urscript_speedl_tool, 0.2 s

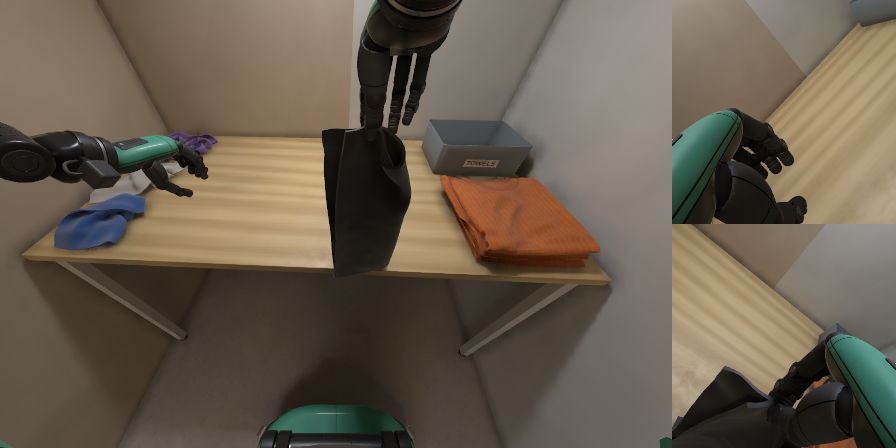R 45 121 287, 0 100 9, 6 -9 99, 0, tips 15 38 124, 21 52 126, 6 52 126, -12 47 122, -28 49 109. L -294 274 383, 14 94 32, -40 35 -85, 31, tips 15 -24 124, 21 -69 125, 4 -69 125, -13 -70 122, -28 -72 109. Base. Head 0 39. Camera 498, 0 72 69, 100 0 0

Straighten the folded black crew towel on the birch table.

speedl(in_tool([0.000, -0.059, -0.028, 0.23, -0.01, -0.01]), a=5) # right
rq_move(255) # right
set_thumb([0.000, 0.000, 0.000]) # right
set_index([0.000, 0.000, 0.000]) # right
set_middle([0.000, 0.000, 0.000]) # right
set_ring([0.000, 0.000, 0.000]) # right
set_little([0.000, 0.000, 0.000]) # right
speedl(in_tool([0.000, 0.000, 0.000, 0.00, 0.00, 0.00]), a=5) # left
rq_move(173) # left
set_thumb([0.000, 0.000, 0.000]) # left
set_index([0.000, 0.000, 0.000]) # left
set_middle([0.000, 0.000, 0.000]) # left
set_ring([0.000, 0.000, 0.000]) # left
set_little([0.000, 0.000, 0.000]) # left
set_base([0.000, 0.000, 0.00])
set_head([0.00, 0.00])
